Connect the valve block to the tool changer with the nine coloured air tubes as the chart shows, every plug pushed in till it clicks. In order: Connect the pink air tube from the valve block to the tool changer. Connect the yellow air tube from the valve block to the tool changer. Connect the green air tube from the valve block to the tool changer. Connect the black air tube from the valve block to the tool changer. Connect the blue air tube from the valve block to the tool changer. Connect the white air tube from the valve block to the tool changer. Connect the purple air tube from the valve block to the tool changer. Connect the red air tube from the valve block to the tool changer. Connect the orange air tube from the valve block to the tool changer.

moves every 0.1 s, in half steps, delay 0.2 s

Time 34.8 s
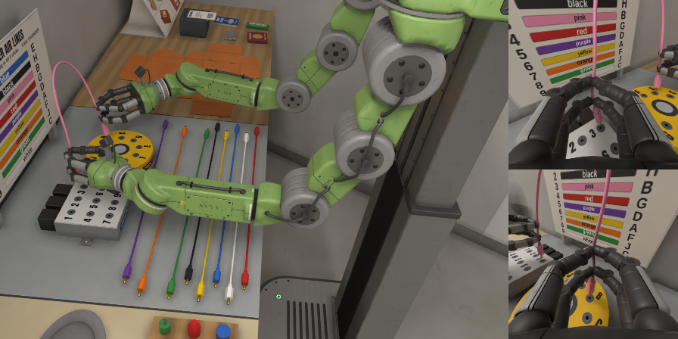C540 R413677509416516449447492584000t518497647i518507648m482506648r482495648e540658522 L408678460418515555557512581000t518503647i518493648m482493648r482507648e537660418

R502508498 L500508502
R500508498 L500508502
R500510498 L500510500
R504510500 L506510502
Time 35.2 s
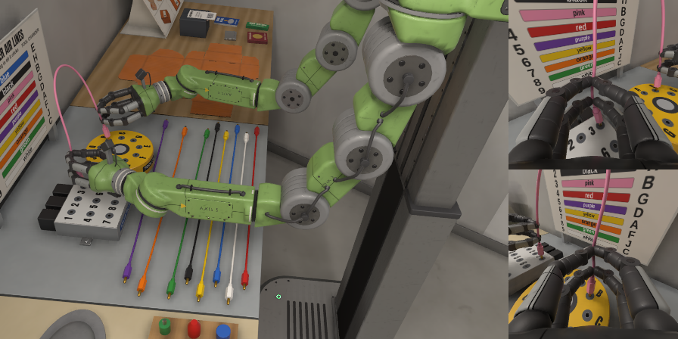C540 R413680509416516449447492584000t518497647i518507648m482506648r482495648e540659522 L408680460418515555557512582000t518503647i518493648m482493648r482507648e536660418

R510510501 L512510501
R512516501 L514516501
R508524501 L512524501
R504534500 L506534502
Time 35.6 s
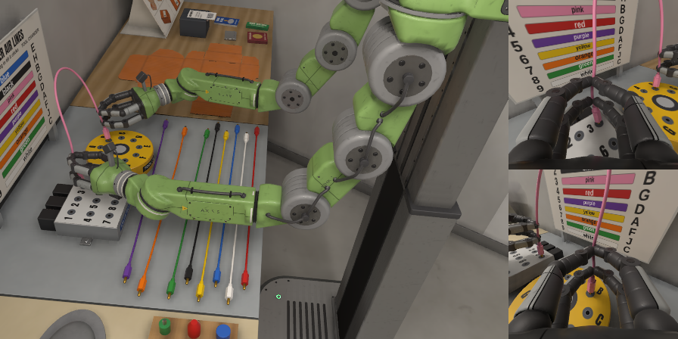C540 R414681510416516449447492584000t518497647i518507648m482506648r482495648e540659522 L410682460418515555556512582000t518503647i518493648m482493648r482507648e537660418

R502540500 L502540500
R502536500 L502536500
hold
hold
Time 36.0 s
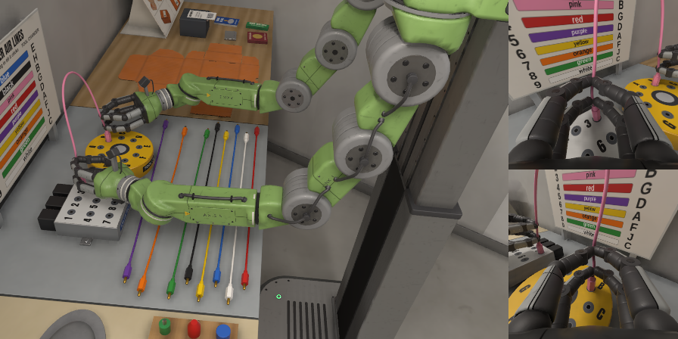C540 R414684510415514449447491584000t518497647i518507648m482506647r482495647e539658522 L410685460417513555556513582000t518503647i518493648m482493648r482507648e536660418

R502524498
hold
hold
R502508498 L502508500
R502494498t500521488m500471482r500528482 L502496500i500531481m500531481r500470482
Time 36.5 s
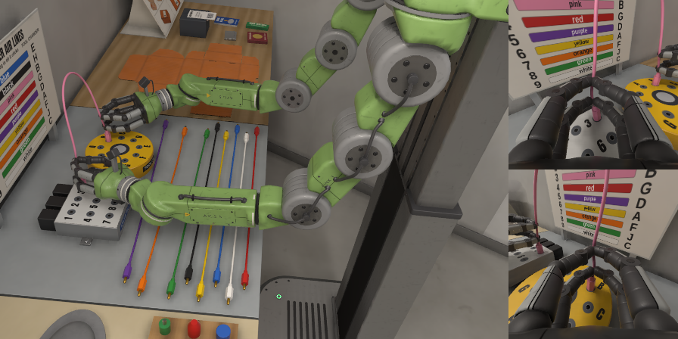C540 R414684510415514449447491585000t518497647i518507648m482506647r482495647e539658522 L410685461417513555556513582000t518503647i518493648m482493648r482507648e536660419

R502496500t500514492i500477487m500479488r500520488 L500496500t500487492i500522487m500523487r500478487
R502498500t500500497i500494495m500496496r500504496 Lt500501497i500506495m500506495r500495495
Rt500490499i500507498m500508499r500492499 Lt500510499i500493498m500494498r500507498
Rt500488500i500509499m500510500r500490500 Lt500511500i500491499m500492499r500508499
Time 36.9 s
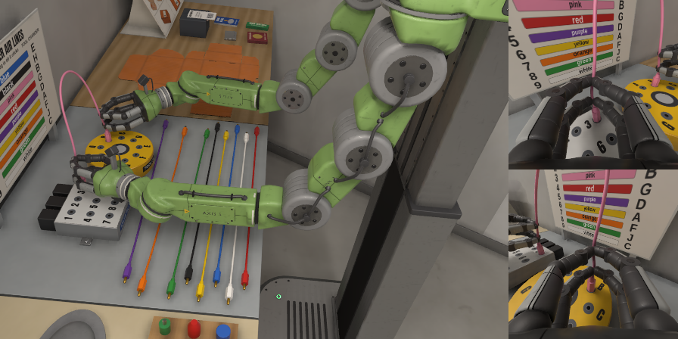C540 R414683510416516449447492584000t518496647i518507648m482506647r482494647e540659522 L410684461418515555557512581000t518504646i518494647m482492648r482508647e537660418

Ri500510500m500511500r500489500 Lt500510501i500489501m500491500r500508500
Rt500496500i500505500m500506500r500493500 Lt500504501i500494501m500495501r500505501
Ri500501500m500501500r500498500 Lm500499500r500501500
R506496502r500501500 L508496495i500501500r500499500
